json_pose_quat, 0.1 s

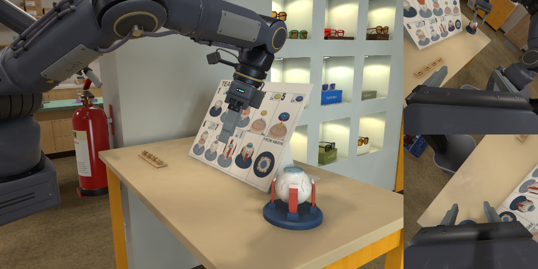R 409 -471 950, -15 32 -93, 91 42 0, 60. L 370 31 1072, 1 -82 -57, -92 -23 31, 110. Base. Camera -157 -869 1103, 75 63 -22, 63 -77 -3
{"right": {"position": [0.409, -0.471, 0.950], "rotation": [0.154, -0.532, -0.827, -0.097], "gripper": 0.060}, "left": {"position": [0.370, 0.031, 1.072], "rotation": [0.385, 0.739, -0.487, 0.262], "gripper": 0.110}, "base": [0.000, 0.000, 0.000]}

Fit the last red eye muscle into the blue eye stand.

{"right": {"position": [0.403, -0.449, 0.952], "rotation": [0.175, -0.528, -0.823, -0.113]}, "left": {"position": [0.370, 0.030, 1.071], "rotation": [0.386, 0.739, -0.486, 0.262]}}
